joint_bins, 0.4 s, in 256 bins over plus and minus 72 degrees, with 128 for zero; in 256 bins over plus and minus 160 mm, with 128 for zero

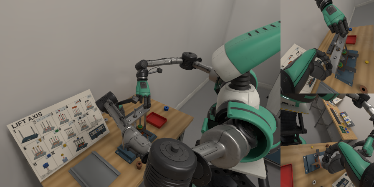R joints 107 27 -91 84 130 -78 -69, 461 12 986, 0 -1 -100, -55 83 -1, 19, tips 16 30 124, 24 63 125, 7 64 125, -10 43 56, -22 42 51. L joints 132 63 -122 102 129 -54 -28, 502 193 988, -13 -10 -99, -55 83 -1, 19, tips 14 -29 124, 24 -63 125, 7 -63 125, -10 -43 56, -22 -42 51. Torso joints 213. Base. Camera 160 678 1498, 39 -77 -51, -89 -46 1

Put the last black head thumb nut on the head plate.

127 127 129 127 128 126 125 60 126 110 134 130 138 131 129 138 132 128 128 128 128 128 128 135 131 124 140 109 135 146 62 127 146 134 130 117 131 128 119 131 128 128 128 128 128 128 128 128 128 128
